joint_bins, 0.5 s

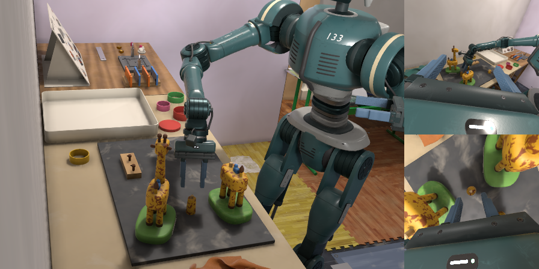R joints 70 16 -86 73 -109 63 1, 554 0 98, 20 28 -94, 83 -56 1, 44. L joints -16 33 57 134 -56 79 -45, 299 296 403, 56 -83 -7, -83 -54 -13, 110. Torso joints 463. Base. Camera 1291 849 845, -59 -66 -46, -78 63 9

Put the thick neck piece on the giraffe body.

117 111 125 97 125 114 116 101 128 128 128 128 128 128 128 255 128 128 128 128
